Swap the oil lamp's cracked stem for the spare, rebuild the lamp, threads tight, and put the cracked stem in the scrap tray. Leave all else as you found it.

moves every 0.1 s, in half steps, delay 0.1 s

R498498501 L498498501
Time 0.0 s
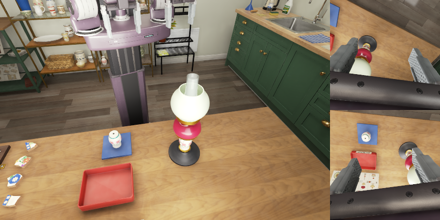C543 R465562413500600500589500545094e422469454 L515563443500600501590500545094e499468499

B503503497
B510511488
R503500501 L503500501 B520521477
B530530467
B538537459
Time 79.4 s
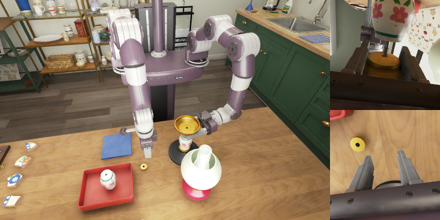C543 R481676367501600500482500598045e471555393 L521650373408522466534500406055e570570404

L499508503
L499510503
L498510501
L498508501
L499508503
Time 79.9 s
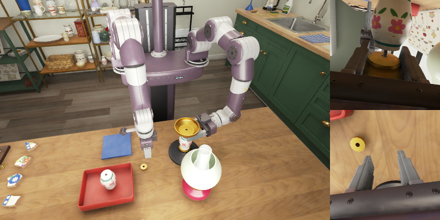C543 R481676367501600500482500598045e471555393 L520653373408522466534499406055e570573404

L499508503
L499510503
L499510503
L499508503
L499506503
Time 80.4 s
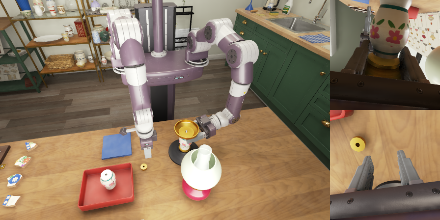C543 R481676367501600501482500598045e471555393 L520657373408522466534500406055e570576403

hold
hold
R492506480500500500497
R485512457
R481516443
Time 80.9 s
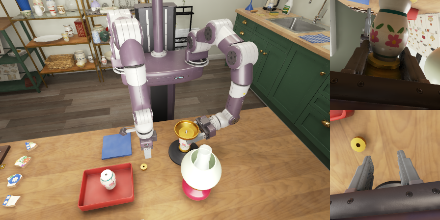C543 R481677365501600500482500598042e470556392 L520657373408522466534499406055e570577403

R482518445
R486522460498500501500
R492526480
R497528493
R500528500
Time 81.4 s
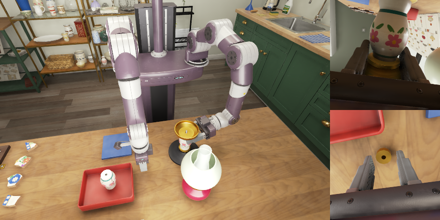C543 R477683353500600501482499598042e467564386 L520657373408522466534499406055e570577403

R499518503
hold
hold
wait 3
R501496502
hold
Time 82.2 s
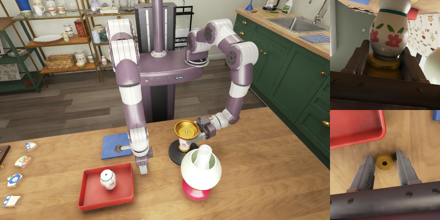C543 R477687353500600500482500598042e468568385 L520657373408522466534499406055e570577403

R501498502
hold
hold
R498498501500500500477
hold
hold
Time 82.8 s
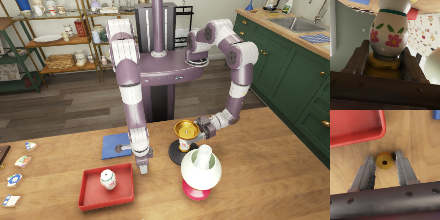C543 R477687353500600500482500598028e468568385 L520657373408522466534499406055e570577403

R501498502
R501494502
R499474503500494500500
R499448503500488500500
R499422503500472500500
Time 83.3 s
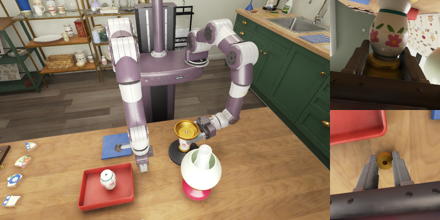C543 R477683353500600500479500598028e468566386 L520657373408522466534499406055e570577403

R500402500500456500500
R498392501500448500500
R499390503502446499500
R501390502502446499500
R506396504502446499500
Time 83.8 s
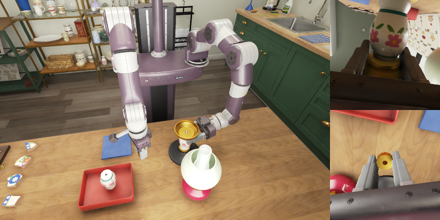C543 R477657353501600500442501581028e466547394 L520657373408521466534500406055e570577403

R520412511500444500500
R538432519500442500500
R561454527500440500500
R578476537502438499500
R592490545502438499500
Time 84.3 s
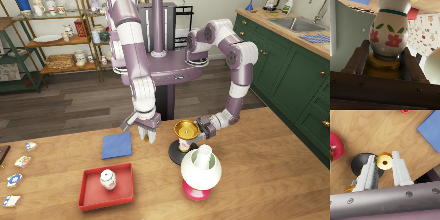C543 R487640357500600500409500541028e467535404 L520657373408522466534499406055e570577403

R599496546500438500500
R599498546499436498500
R599498546501436497500
R594500546501438497500
R586502543501444497500
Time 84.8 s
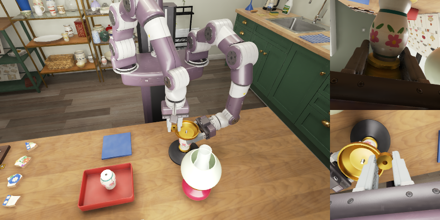C543 R512639369500600500401500485028e480535410 L520657373408521466534499406055e570577403

R561510529501458497500
R533520517500470500500
R512528508499480498500
R503532503499484498500
R499520503
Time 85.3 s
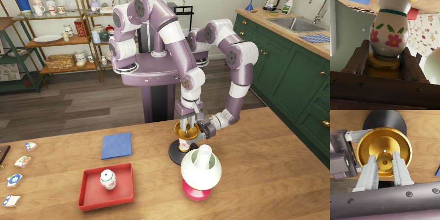C543 R524644375500600501411500455028e488539412 L520657373408522466534499406055e570577403

hold
hold
R498498501
hold
R498502501
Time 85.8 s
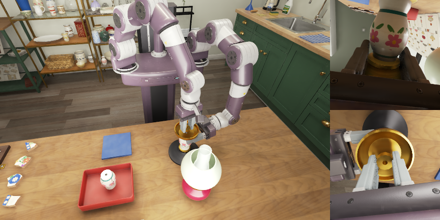C543 R524646375500600500412501453028e489540411 L520657373408522466534499406055e570577403

R501504502
R501506502
R498506501
R496506502
R498506501
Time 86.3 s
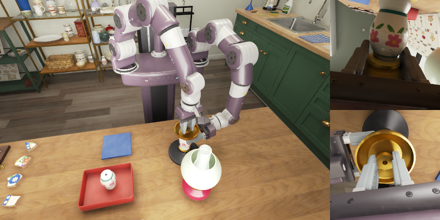C543 R524648374500600500412500453028e490541410 L520657373408522466534499406055e570577403

R499506503
R499506503
R499506503
R499506503
R499498503 L499498503
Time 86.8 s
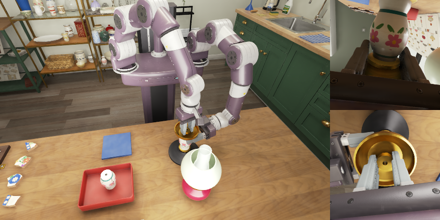C543 R524649374500600500412500453027e490542410 L520657373408522466534499406055e570577403

hold
hold
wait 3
R499498503500548500500
R499498503500598500500
R499498503500620500500
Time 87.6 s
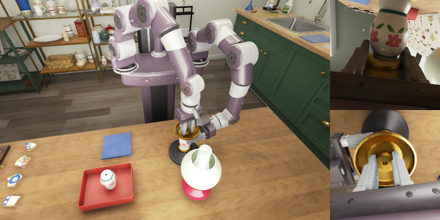C543 R524649374500600500407500464027e490542410 L520657373408522466534499406055e570577403

R499498503500622500500
R499498503500622500500
R499498503500622500500
R501498502500624500500
R501498502500624500500
